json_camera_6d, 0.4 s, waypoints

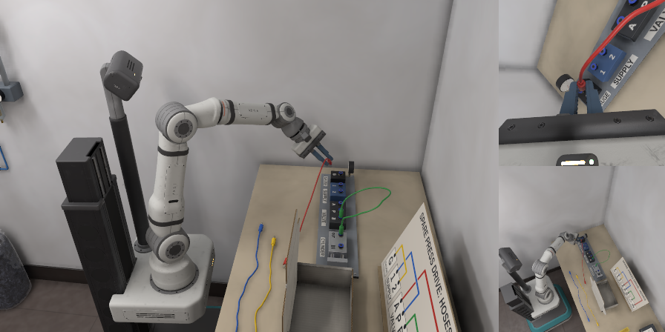R 264 -21 1559, 71 64 30, -67 74 -1, 11. Base. Camera 965, -5 -84 -54
{"arm": {"position": [0.264, -0.021, 1.559], "rotation": [0.229, 0.189, -0.955, -0.668, 0.744, -0.013], "gripper": 0.011}, "base": [0.000, 0.000, 0.000]}

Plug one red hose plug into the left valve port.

{"arm": {"position": [0.269, 0.021, 1.512], "rotation": [0.422, -0.195, -0.885, -0.622, 0.647, -0.440], "gripper": 0.000}, "base": [0.000, 0.000, -0.001]}
